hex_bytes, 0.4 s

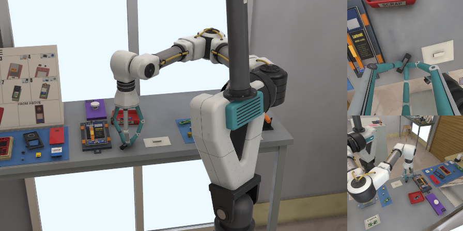R -153 882 1486, -1 100 0, 84 0 -54, 7, tips 0 -15 199, 7 5 198, -2 5 199. Base. Camera 901, 0 46 89, 100 0 0

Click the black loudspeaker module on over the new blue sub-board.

8007FE7BA800800800FFA800800800800800800800800800800800800
